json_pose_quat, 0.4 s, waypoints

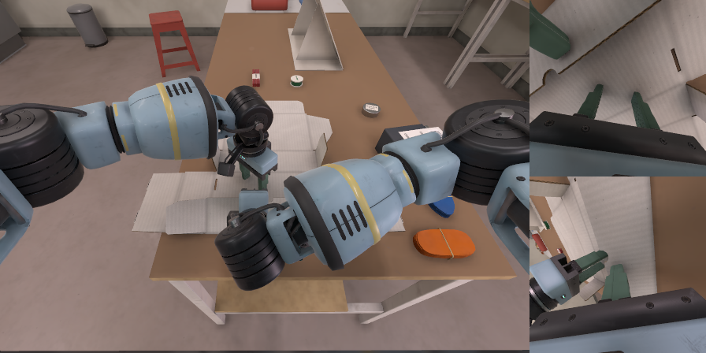R 469 18 46, 71 0 -70, -70 1 -71, 0. L 566 25 15, 2 -1 -100, 71 70 0, 49. Base. Head 0 52. Camera 206 0 485, 62 0 -78, 0 -100 0
{"right": {"position": [0.469, 0.018, 0.046], "rotation": [0.274, -0.650, 0.654, -0.273], "gripper": 0.000}, "left": {"position": [0.566, 0.025, 0.015], "rotation": [0.010, 0.384, 0.923, -0.003], "gripper": 0.049}, "base": [0.000, 0.000, 0.000], "head": [-0.002, 0.901]}

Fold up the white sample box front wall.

{"right": {"position": [0.420, 0.006, 0.089], "rotation": [0.191, -0.644, 0.719, -0.178]}, "left": {"position": [0.563, 0.027, 0.003], "rotation": [0.005, 0.385, 0.923, -0.001], "gripper": 0.050}, "head": [-0.002, 0.902]}
